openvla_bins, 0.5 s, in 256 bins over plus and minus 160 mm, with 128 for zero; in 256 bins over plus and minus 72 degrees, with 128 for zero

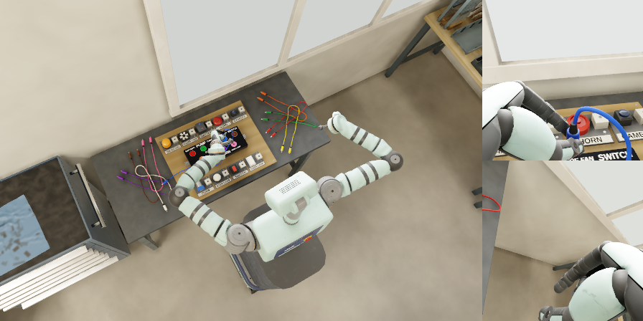R 480 -189 1843, 18 38 91, 20 -92 35, 11, tips 13 23 104, 13 55 105, 5 37 63. L -95 -140 1869, 44 -18 88, 68 71 -20, 1, tips 14 -29 104, 13 -48 106, 5 -38 53. Base. Camera 2694, 7 -33 -94

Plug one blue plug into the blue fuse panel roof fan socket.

128 128 128 128 128 128 33 128 128 128 128 128 128 128 128 128 133 132 154 127 132 128 0 126 136 133 126 119 133 128 128 128 128 128 128
